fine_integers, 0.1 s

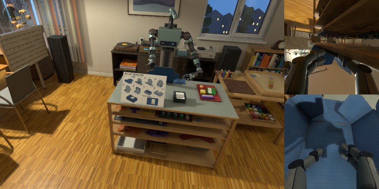R 624 -2 822, 3 66 -75, 99 9 12, 44, tips 0 -31 145, 12 30 147, -12 30 147. L 502 265 790, 48 -85 -20, 87 50 0, 32, tips 0 25 146, 12 -24 146, -12 -24 146. Base. Camera 2497 37 1754, -83 -13 -54, -18 98 3
62401,-243,82249,-17021,-19403,-7677,4410,0,-3126,14531,1152,3025,14712,-1151,2962,14654,50222,26477,79018,9211,15936,-7553,3163,0,2499,14559,1152,-2382,14616,-1151,-2366,14617,0,0,0

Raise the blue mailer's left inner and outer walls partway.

62180,-334,80674,-17125,-19404,-7498,4586,0,-3166,14548,1151,2990,14705,-1151,3199,14754,51038,26176,78924,9255,15943,-7538,3169,0,2504,14483,1151,-2418,14625,-1152,-2401,14626,-19,-15,-3
